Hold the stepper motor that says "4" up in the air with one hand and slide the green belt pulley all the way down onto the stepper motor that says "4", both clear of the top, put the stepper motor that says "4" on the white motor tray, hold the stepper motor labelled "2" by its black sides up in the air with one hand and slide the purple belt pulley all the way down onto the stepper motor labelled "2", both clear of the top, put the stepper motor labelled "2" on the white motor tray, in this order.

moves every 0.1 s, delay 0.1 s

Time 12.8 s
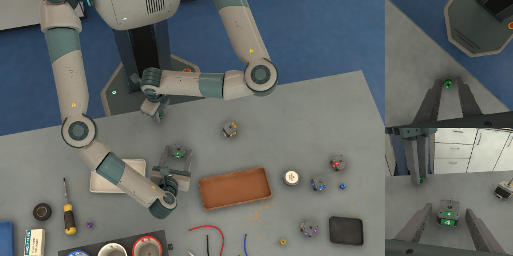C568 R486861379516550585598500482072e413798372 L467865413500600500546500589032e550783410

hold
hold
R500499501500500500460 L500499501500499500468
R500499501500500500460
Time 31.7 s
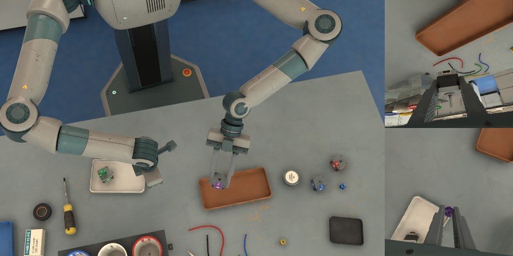C568 R465845347499600500538501408016e384758363 L513829341475567430594500466041e594762439

L417484540500536501500
L425485537500533501500
L436487532500529500500
L452490525500522500500e482472483
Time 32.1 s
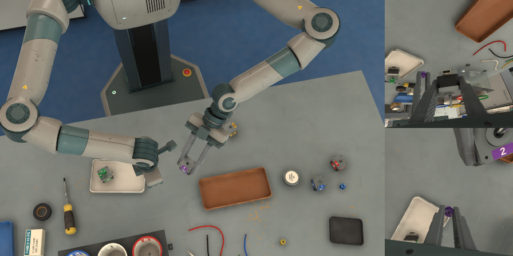C568 R465845347499600500538500408016e384758363 L488825352452567444576500435041e589754434

L470493516e485480487
hold
hold
hold
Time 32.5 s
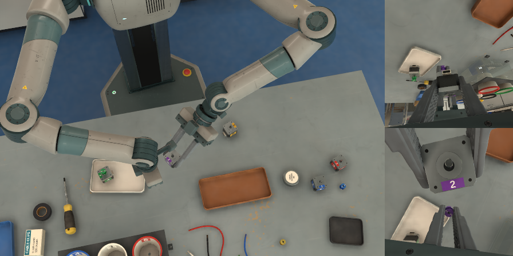C568 R465845346499600500538500408016e384759363 L481824356446567450568500427041e586749431

hold
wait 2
R499499501 L498498501
R499499500
L498499501
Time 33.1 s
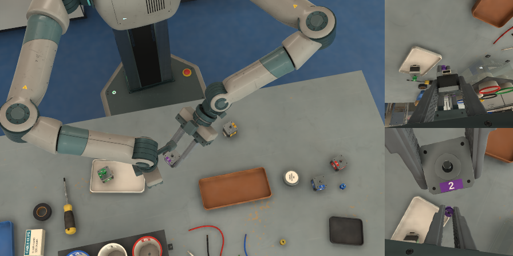C568 R465845346499600500538500408016e384759363 L481824356446567450568500427041e586749431

L498499501
R499499501
hold
hold
R500486501500493500500 L498502507500504500500
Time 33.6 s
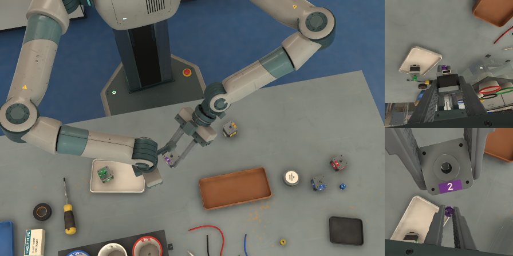C568 R465845346499600500538500408016e384759363 L480824356446567450568500427041e586750431

R500474501500484500500 L496506513500508500500
R500462501500469499500 L494510519499511500500
R499459502500457500500 L494512522500512500500
R499460501500448500500e500480501 L493513523500512500500
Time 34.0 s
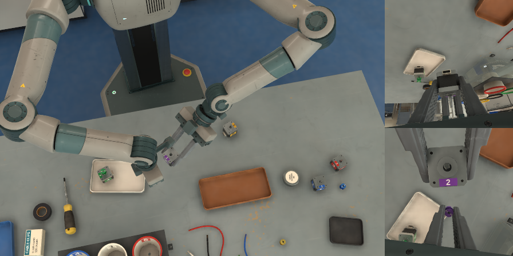C568 R465838346500600500556500417016e382754364 L479826359442567454562500422041e586748431

R499462501500444500500e501481501 L493513522500512500500
R500465501500442500500e502483501 L493513521500512500500
R501466502500441500500e501485501 L494512519500511500500e481470489
R502468504500442500500 L496507514500508500500
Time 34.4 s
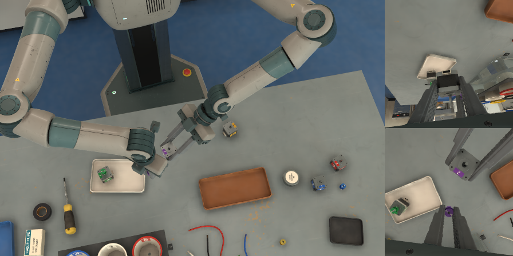C568 R465826346500600500593500464016e382748364 L477831366436567462551500414041e583743429

R503470508500444500500
R506475513500446500500
R511479519500448500500
R516486528500451500500
